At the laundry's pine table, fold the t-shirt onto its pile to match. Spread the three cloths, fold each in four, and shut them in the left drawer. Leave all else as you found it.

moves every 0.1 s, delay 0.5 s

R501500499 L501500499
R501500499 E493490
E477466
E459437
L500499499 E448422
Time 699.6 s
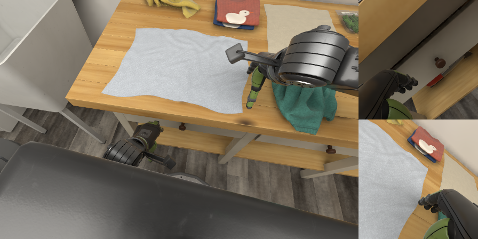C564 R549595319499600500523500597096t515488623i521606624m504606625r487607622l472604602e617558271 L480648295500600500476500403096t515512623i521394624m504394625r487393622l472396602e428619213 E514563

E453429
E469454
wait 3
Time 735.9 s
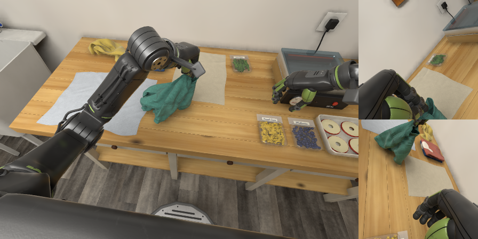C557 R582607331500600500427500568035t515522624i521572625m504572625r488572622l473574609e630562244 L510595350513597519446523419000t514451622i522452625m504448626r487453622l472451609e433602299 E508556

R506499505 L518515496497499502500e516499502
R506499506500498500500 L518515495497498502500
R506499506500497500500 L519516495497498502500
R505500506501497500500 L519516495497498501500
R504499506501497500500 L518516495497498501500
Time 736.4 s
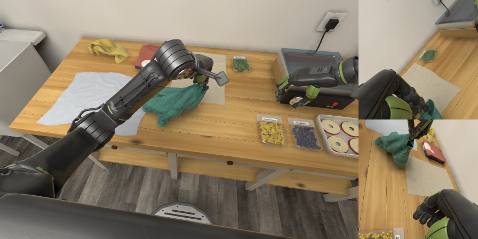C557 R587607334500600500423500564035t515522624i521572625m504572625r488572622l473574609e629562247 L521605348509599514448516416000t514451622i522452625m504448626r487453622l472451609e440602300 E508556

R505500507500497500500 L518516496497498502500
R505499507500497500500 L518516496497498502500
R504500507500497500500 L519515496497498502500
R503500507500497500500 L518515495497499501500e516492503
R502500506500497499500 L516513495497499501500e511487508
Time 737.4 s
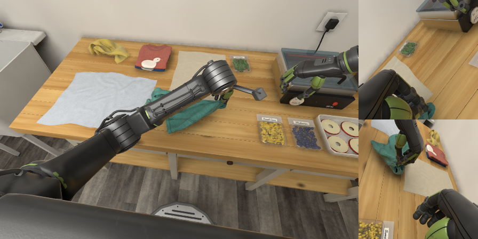C557 R593607343499600500417500555035t515522624i521572625m504572625r488572622l473574609e625564255 L541621345501600502452502412000t514451622i522452625m504448626r487453622l472451609e459602299 E508556

hold
hold
hold
hold
L498500499
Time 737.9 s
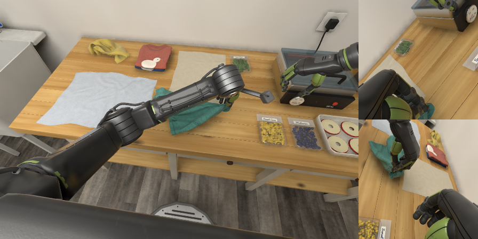C557 R594607345500600500416500554035t515522624i521572625m504572625r488572622l473574609e624564258 L545624344500600500454500411000t514451622i522452625m504448626r487453622l472451609e461598302 E508556

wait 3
L500501498
L503504497e504493504
L507508496e504490506
R498500499 L509510497e506489506
L511513496e509489505
R498499498 L512514496e510489504
L512516496e511490503
L511516496e512491502
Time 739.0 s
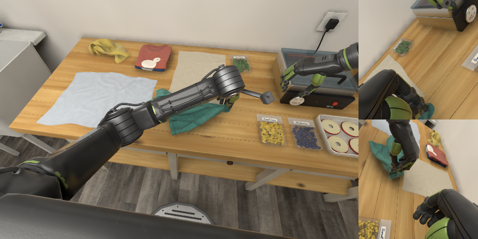C557 R594607345500600500416500554035t515522624i521572625m504572625r488572622l473574609e624564258 L546625343500600500454500411000t514451622i522452625m504448626r487453622l472451609e461597302 E508556

L510517495e512492501
L509517496e513492501
L508516496e512492501
L506513497e512491501
L504510497e510493500
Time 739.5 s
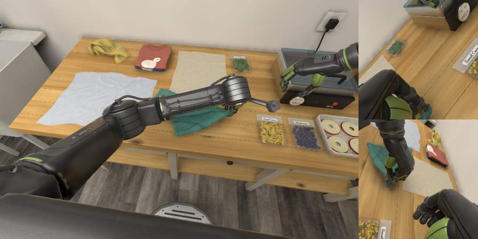C557 R594607345500600500416500554035t515522624i521572625m504572625r488572622l473574609e624564258 L552632342500600500454500411000t514451622i522452625m504448626r487453622l472451609e464592304 E508556

L502506498e508495500
hold
L499500498
hold
hold
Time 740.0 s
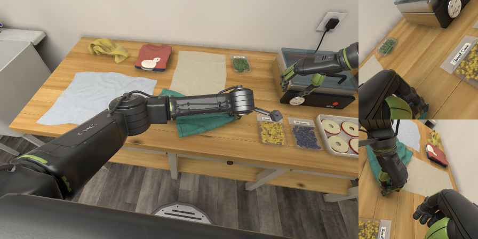C557 R594606345500600500416500554035t515522624i521572625m504572625r488572622l473574609e624564258 L558641341500600500454500411000t514451622i522452625m504448626r487453622l472451609e468588305 E508556

Lt507466478i496522488r500499500
Lt505477486i497513493m500507495r500493501l498494501
Lt502504499i499493500m500490499r499483501l498482502
Lt501527502i499475501m500482499r499475501l499474500
Lt501533504i498475501m501477500r500477500l501481499
Lt501529502i499480500r501487499l502488498
Lt500512500m500493500r501494499l502493499
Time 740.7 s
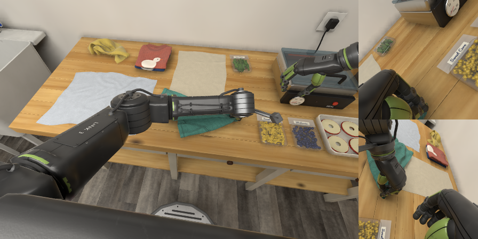C557 R594606345500600500416500554035t515522624i521572625m504572625r488572622l473574609e624564258 L559643341500600500454500411000t514451622i522452625m504448626r487453622l472451609e469587306 E508556

Lr501498499
hold
hold
hold
hold
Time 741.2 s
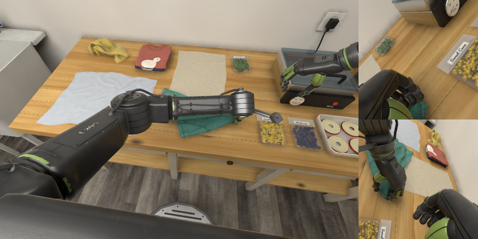C557 R594606345500600500416500554035t515522624i521572625m504572625r488572622l473574609e624564258 L559643341500600500454500411040t515480625i522426626m504424625r487425623l471425610e469587306 E508556

L498494498
L497487498
L496477498
L494470498e497480510
L490469497500501500500e492475513
L486472496500503500500e488480511
L480477493499505500500e481488509
